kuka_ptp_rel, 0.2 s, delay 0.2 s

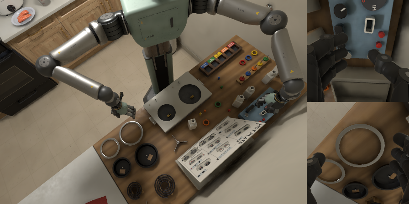R joints 107 68 -127 126 -69 -7 72, 385 -339 183, 0 0 -100, 29 96 1, 99, tips 0 -59 145, 23 57 147, 0 57 147, -23 57 147. L joints 94 43 -127 56 -66 23 -57, 591 475 154, -7 -3 -100, 95 30 -7, 30, tips 0 25 145, 23 -23 147, 0 -23 147, -23 -23 147. Torso joints 916. Base. Camera 826 -130 1204, -41 -1 -91, 26 96 -13

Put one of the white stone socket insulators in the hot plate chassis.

R: PTP_REL {A1 -0.01, A2 -0.02, A3 -0.01, A4 -0.05, A5 0.02, A6 0.02, A7 -0.03}
R: GRIP(99.3)
L: PTP_REL {A1 -2.69, A2 -1.80, A3 -0.54, A4 -4.15, A5 1.62, A6 1.73, A7 -0.90}
L: GRIP(29.9)
